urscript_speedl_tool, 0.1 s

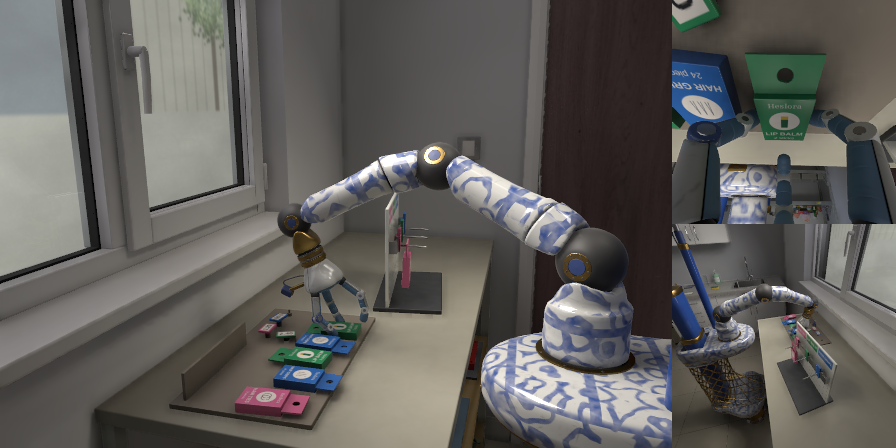R 8 463 1130, 41 91 -10, 64 -21 74, 64, tips 0 -37 147, 33 20 147, -39 22 146. Base. Camera 1351, 0 21 98, 100 2 0

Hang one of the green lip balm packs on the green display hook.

speedl(in_tool([-0.081, 0.030, -0.079, 0.05, 0.17, 0.02]), a=5)
rq_move(166)
set_thumb([0.000, 0.000, 0.000])
set_index([0.000, 0.000, 0.000])
set_middle([0.000, 0.000, 0.000])
set_base([0.000, 0.000, 0.00])
